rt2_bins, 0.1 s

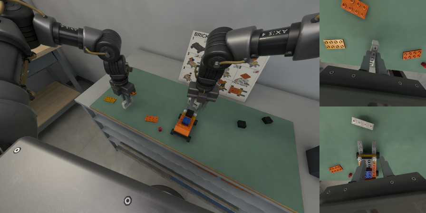R 517 -14 127, 0 0 -100, 7 -100 0, 38. L 479 330 83, 1 0 -100, -24 -97 0, 14. Base. Head 19 52. Camera 121 26 584, 59 20 -78, 33 -94 0

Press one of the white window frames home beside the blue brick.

0 132 121 128 128 128 142 166 127 110 134 127 129 129 255 128 128 128 128 128
